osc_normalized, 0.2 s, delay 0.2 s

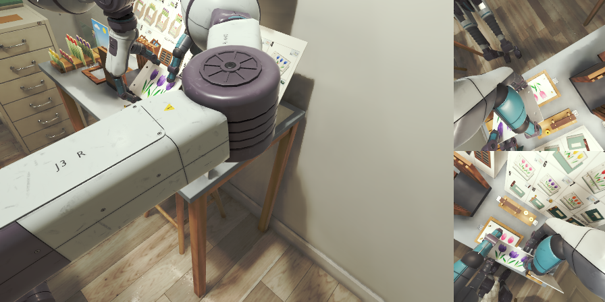R 710 167 179, -73 -9 -68, 67 10 -74, 14, tips 21 41 153, 34 75 155, 9 75 154. L 658 260 158, 62 13 -77, 76 12 63, 98, tips 21 -2 153, 30 -123 155, 6 -119 155. Base. Camera 369 -446 578, 48 54 -69, 78 -62 6

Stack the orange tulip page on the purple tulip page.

[0.022, -0.090, 0.012, 0.000, 0.000, 0.000, 0.77, 0.000, 0.000, 0.000, 0.000, 0.000, 0.000, 0.000, 0.000, 0.000, -0.076, 0.050, -0.096, -0.011, 0.084, 0.000, -0.40, 0.000, 0.000, 0.000, 0.000, 0.000, 0.000, 0.000, 0.000, 0.000, 0.000, 0.000, 0.000]
